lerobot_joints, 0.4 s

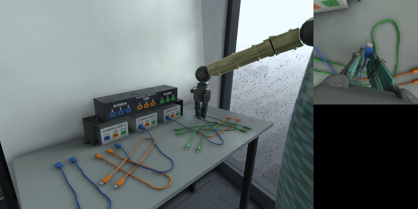R joints 111 50 48 90 -76 -64 49, 808 -394 46, 2 0 -100, -27 -96 -1, 18. Torso joints 620. Camera 79 353 430, 81 -50 -30, -53 -85 -2
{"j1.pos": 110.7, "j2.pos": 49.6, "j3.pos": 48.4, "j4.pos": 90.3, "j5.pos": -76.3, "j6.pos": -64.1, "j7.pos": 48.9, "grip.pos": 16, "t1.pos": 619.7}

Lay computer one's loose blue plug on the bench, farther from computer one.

{"j1.pos": 111.0, "j2.pos": 48.7, "j3.pos": 48.2, "j4.pos": 80.1, "j5.pos": -73.3, "j6.pos": -66.1, "j7.pos": 60.6, "grip.pos": 0, "t1.pos": 620.6}
